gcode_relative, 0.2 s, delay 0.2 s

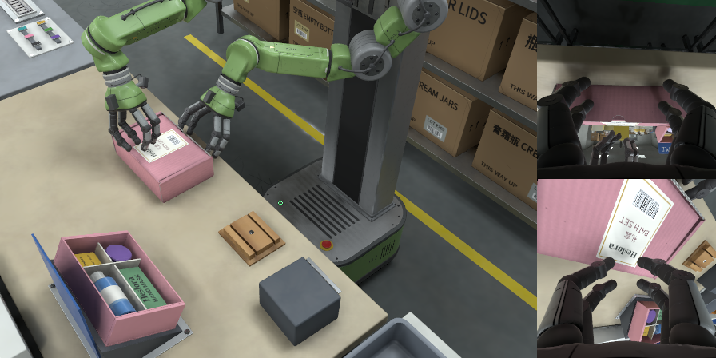R 669 -18 105, 2 37 -93, -51 80 31, 30, tips 19 -23 147, 18 23 146, -18 23 147, -18 -23 146. L 516 -13 32, 64 1 -77, -3 100 0, 99, tips 18 58 147, 18 -58 147, -18 -58 147, -18 58 147. Base. Camera 1044 967 977, -43 -56 -70, -79 61 0

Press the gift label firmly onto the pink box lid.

T1 G91 G1 X-18.4 Y-0.6 Z-2.2 A0.0 B0.2 C0.1 S30.0
T2 G91 G1 X0.0 Y0.0 Z0.0 A0.0 B0.0 C0.0 S99.5
